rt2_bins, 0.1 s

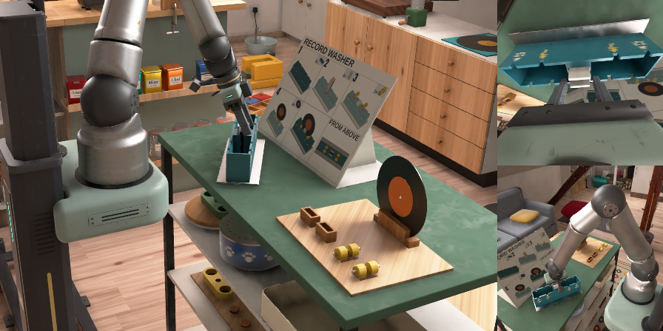R 442 164 863, 33 -21 -92, 53 85 0, 49. Base. Camera -353 -1351 1555, 42 80 -43, 89 -46 2

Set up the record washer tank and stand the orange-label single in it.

0 128 128 128 128 128 128 130 128 128 128
